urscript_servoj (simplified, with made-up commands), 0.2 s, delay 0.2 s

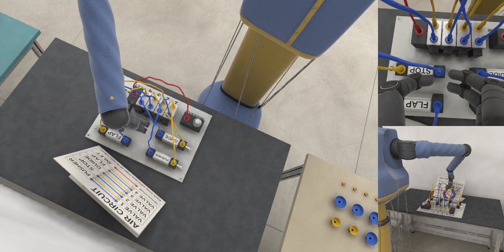R joints 92 36 -128 86 -69 16 41, 704 -351 107, -34 -6 -94, -14 99 -1, 27, tips 0 -25 158, 15 24 160, -15 24 160. Torso joints 924. Base. Camera 977 -18 1251, -33 -9 -94, -53 84 10
servoj([1.6031, 0.6282, -2.2308, 1.5066, -1.2018, 0.2844, 0.7081])
rq_move(210)
set_thumb([0.000, -0.025, 0.158])
set_index([0.015, 0.024, 0.160])
set_middle([-0.015, 0.024, 0.160])
set_torso([0.924])
set_base([0.000, 0.000, 0.0000])

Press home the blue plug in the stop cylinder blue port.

servoj([1.5680, 0.6391, -2.2351, 1.5022, -1.1767, 0.2580, 0.7017])
set_middle([-0.015, 0.024, 0.161])
set_base([0.000, 0.000, -0.0001])
